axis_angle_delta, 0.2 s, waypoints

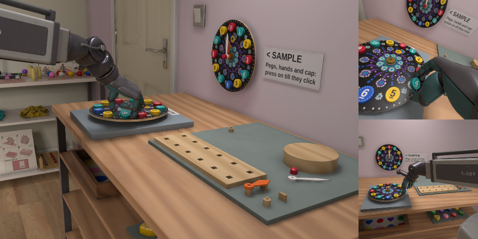R 621 236 62, 5 30 -95, 97 -25 -3, 38, tips 15 21 122, 24 74 123, 6 74 123, -8 32 78, -18 32 70. Base. Camera 137 -738 350, 55 79 -27, 82 -57 2

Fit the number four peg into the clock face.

position: 0.0 0.0 0.0; gripper: 3.7; thumb: 0.0 0.2 0.0; index: 0.0 -0.1 0.0; middle: 0.0 -0.2 0.0; ring: 0.0 0.0 -0.1; little: 0.0 0.0 0.0
base: 0.0 0.0 0.0
